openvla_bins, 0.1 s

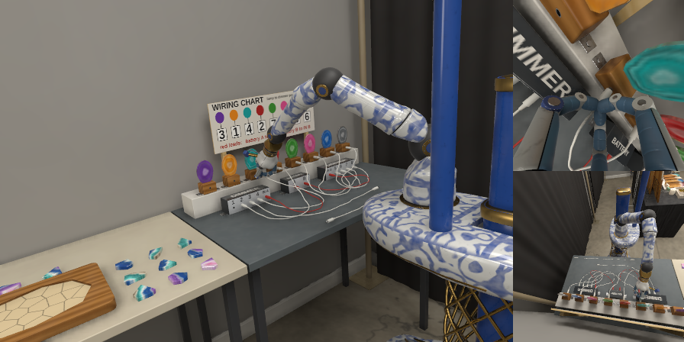R 18 19 1514, -23 63 74, 52 -56 64, 0, tips 0 -8 134, 5 4 131, -7 7 134. Base. Camera 1347, -11 -96 -26

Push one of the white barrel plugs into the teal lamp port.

127 128 129 128 128 128 31 128 128 128 128 128 128 128 128 128 128 128 128
